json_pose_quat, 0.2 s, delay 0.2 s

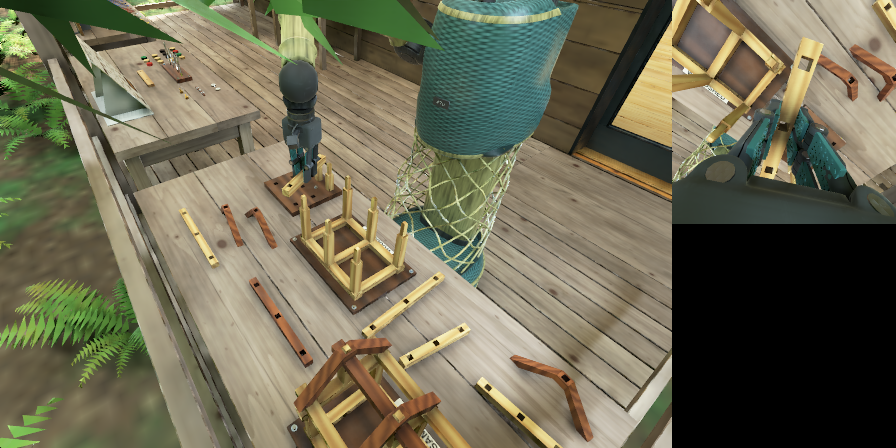R 757 -41 206, 0 0 -100, 29 -96 0, 19. Base. Camera 1229 565 743, -50 -52 -69, -72 70 0
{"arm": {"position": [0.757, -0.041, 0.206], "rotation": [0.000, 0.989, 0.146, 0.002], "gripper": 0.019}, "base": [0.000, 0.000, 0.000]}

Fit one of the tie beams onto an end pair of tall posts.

{"arm": {"position": [0.743, 0.007, 0.230], "rotation": [0.001, 1.000, 0.000, 0.002], "gripper": 0.010}}
